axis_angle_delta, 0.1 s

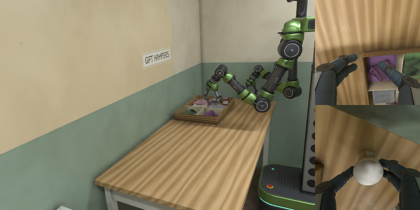R 380 -335 852, 0 0 -100, -91 -42 0, 45, tips 0 -31 144, 12 32 146, -12 31 146. L 546 297 968, 0 1 -100, 98 -21 0, 43, tips 0 31 145, 12 -29 147, -12 -29 147. Base. Camera 50 1968 1500, 47 -83 -29, -88 -47 -8

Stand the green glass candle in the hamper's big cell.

right position: 1.1 1.3 3.6; gripper: 3.0; thumb: 0.0 2.1 -0.6; index: 0.0 -1.8 -0.4; middle: 0.0 -1.8 -0.4
left position: 0.0 0.0 0.0; gripper: 4.2; thumb: 0.0 0.0 0.0; index: 0.0 0.0 0.0; middle: 0.0 0.0 0.0
base: 0.0 0.0 0.0
